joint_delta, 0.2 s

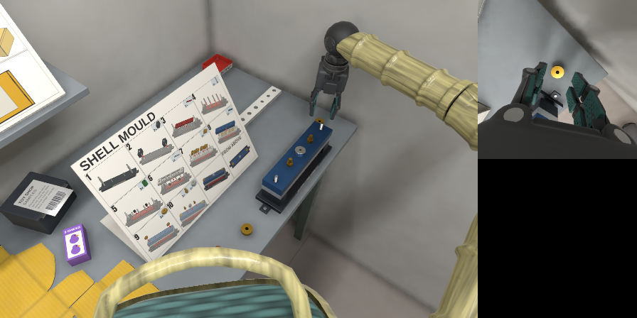R joints 114 24 66 73 -65 -84 -135, 891 -99 70, -1 1 -100, -3 -100 -1, 48. Torso joints 404. Camera 83 -3 778, 62 13 -78, 20 -98 0

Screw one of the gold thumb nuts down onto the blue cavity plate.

R497502500505495506503500
